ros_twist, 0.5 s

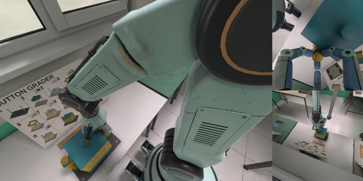R 271 100 141, 0 0 -100, 98 18 0, 23, tips 0 -20 131, 17 10 131, -17 9 132. Base. Camera 26 150 631, 41 -50 -77, -77 -63 0

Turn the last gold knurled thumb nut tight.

twist: {linear: {x: 0.000, y: 0.000, z: 0.000}, angular: {x: 0.00, y: 0.00, z: -2.05}}
gripper: {position: 0.008}
thumb: {thumb_x: 0.000, thumb_y: 0.000, thumb_z: 0.000}
index: {index_x: 0.000, index_y: 0.000, index_z: 0.000}
middle: {middle_x: 0.000, middle_y: 0.000, middle_z: 0.000}
cmd_vel: {linear: {x: 0.000, y: 0.000}, angular: {z: 0.000}}
